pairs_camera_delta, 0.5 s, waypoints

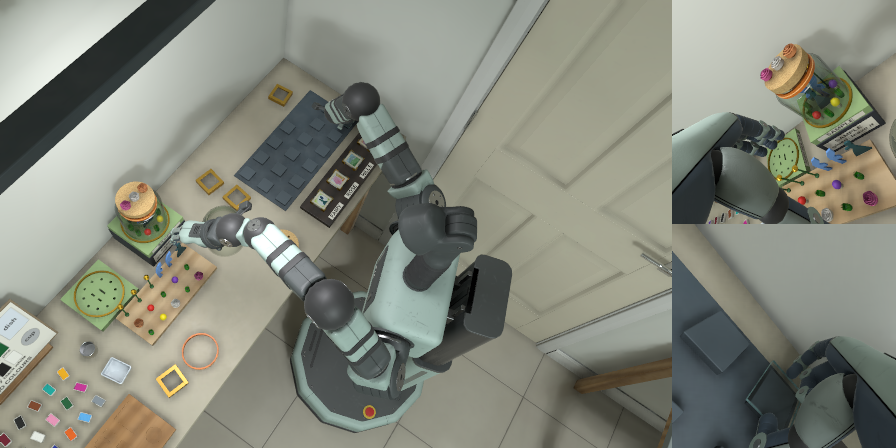R 34 -340 1808, -13 39 91, 55 -74 39, 25, tips 13 13 91, 13 66 91, 5 37 57, -9 34 51. L -328 40 1314, -14 39 91, 95 31 1, 81, tips 13 10 103, 18 -89 104, 3 -89 105, -11 -90 102. Base. Camera 1526, 14 -39 -91

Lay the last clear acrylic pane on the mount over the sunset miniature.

R: position x=+37 y=+27 z=-41 rotation rx=-0.5 ry=+0.3 rz=+0.2 grip=-15 thumb thumb_x=+0 thumb_y=+4 thumb_z=-1 index index_x=+0 index_y=-4 index_z=+0 middle middle_x=+0 middle_y=+1 middle_z=-3 ring ring_x=+0 ring_y=+1 ring_z=-2 | L: position x=+0 y=+0 z=+0 | base forward=+0 left=+0 turn_left=+0.0
